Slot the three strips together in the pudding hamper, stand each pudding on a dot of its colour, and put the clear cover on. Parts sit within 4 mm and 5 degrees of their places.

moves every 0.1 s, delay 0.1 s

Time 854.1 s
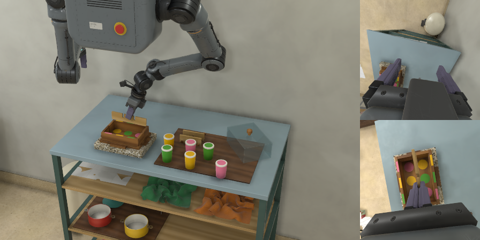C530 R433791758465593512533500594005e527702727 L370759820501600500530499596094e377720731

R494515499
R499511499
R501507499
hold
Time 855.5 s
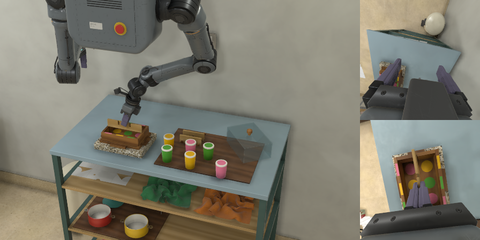C530 R429799757468594511533500594005e521705728 L370759820501600500530499596094e377720731

hold
R500500500
R499501500
R500501499
R501500499
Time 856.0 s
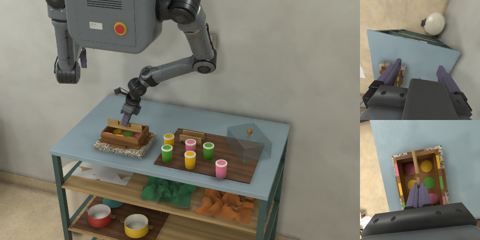C530 R429799757468594511533500594005e520705728 L370759820501600500530499596094e377720731

R501501500
R500503500
R499504500
R499505500
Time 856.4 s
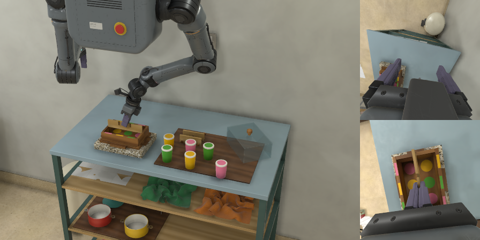C530 R430800757468594511533500594005e520705728 L370759820501600500530499596094e377720731

R500505500
R500505500
R500505500
R499506500
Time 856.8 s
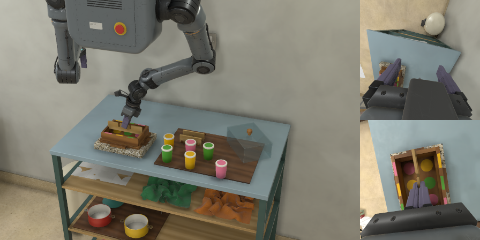C530 R429802757468594511533500594005e519705728 L370759820501600500530499596094e377720731

R500506500e497503496
R500505500
R500505500
R500506500
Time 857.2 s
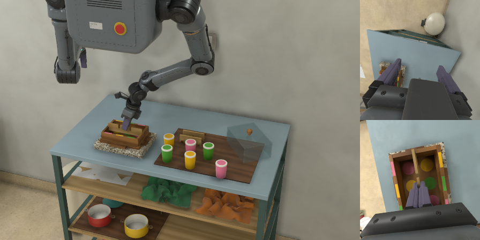C530 R429805757468594511533500594005e518706726 L370759820501600500530499596094e377720731

R500506500
R500505500
R500505500
R500505500
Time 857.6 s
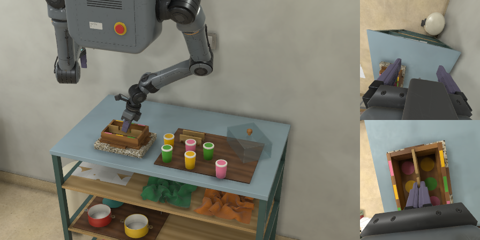C530 R429807757468594511533500594005e517707726 L370759820501600500530499596094e377720731

R500504500
R500503500
hold
R500500500500500500500
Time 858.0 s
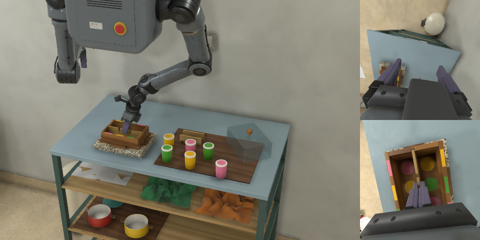C530 R429809757468594511533500594005e516707726 L370759820501600500530499596094e377720731

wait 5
R500500500500500500519
hold
hold
hold
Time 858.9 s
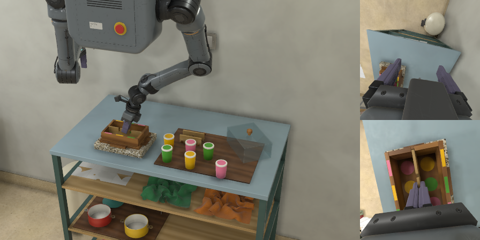C530 R429809757468594511533500594007e516707726 L370759820501600500530499596094e377720731

hold
hold
R500499500
R501492500
R501482501
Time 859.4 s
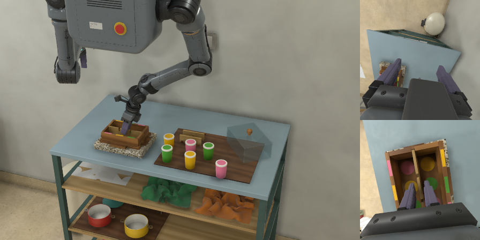C530 R429808757468594511533500594024e516707726 L370759820501600500530499595094e377720731

R507479501
R516482501501500500506
R530488501
R543492503
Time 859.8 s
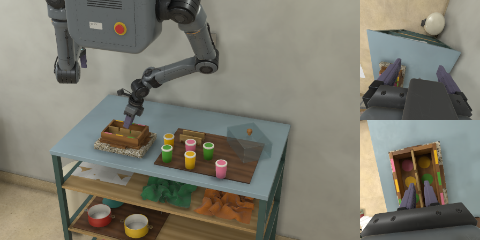C530 R434800757468594512533499594024e523704727 L370759820501600500530499595094e377720731

R550496504
R552499504
R552501503499500500500
R552502503
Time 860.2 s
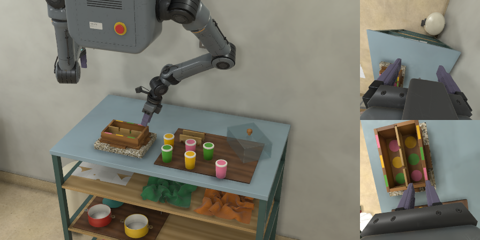C530 R457798759468594512533499594030e539698724 L370759820501600500530499596094e377720731

R552503503
R552505503
R552506503
R552506504
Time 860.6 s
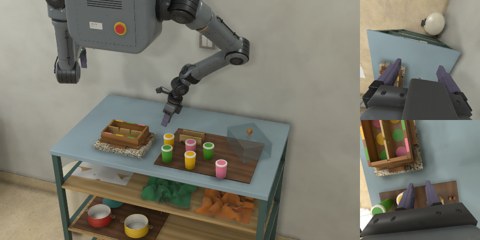C530 R480800760468594511533500594030e552691718 L370759820501600500530499595094e377720731

R552507504
R551507503
R547508503
R542508503
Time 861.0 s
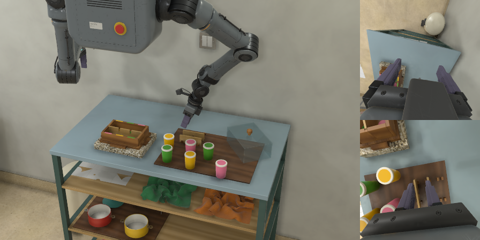C530 R503803762468594511533500594030e560685714 L370759820501600500530499596094e377720731

R531508502
R520507502
R510505501
hold
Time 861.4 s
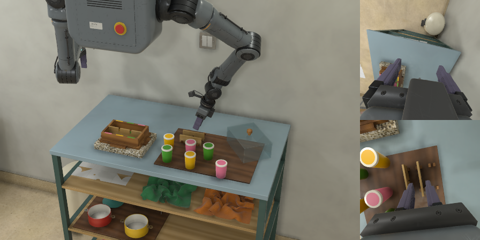C530 R515806763468594511533500594030e562684712 L370759820501600500530499596094e377720731

hold
R500500500
hold
R500506500
R501514499
